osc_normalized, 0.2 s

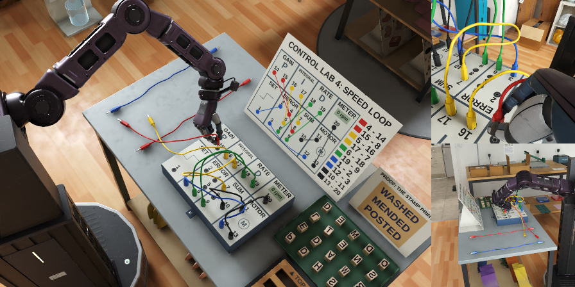R -61 -571 106, -50 -24 -84, -43 90 0, 1, tips 14 31 104, 13 51 106, 6 37 55, -9 36 48, -19 34 44. Base. Camera -690 -292 1170, 49 -21 -85, -39 -92 1

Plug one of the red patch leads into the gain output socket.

[-0.001, 0.000, -0.012, 0.026, 0.020, 0.000, 1.00, 0.000, 0.000, 0.000, 0.000, 0.000, 0.000, 0.000, 0.000, 0.000, 0.000, 0.000, 0.000, 0.000, 0.000, 0.000, 0.000, 0.000, 0.000]
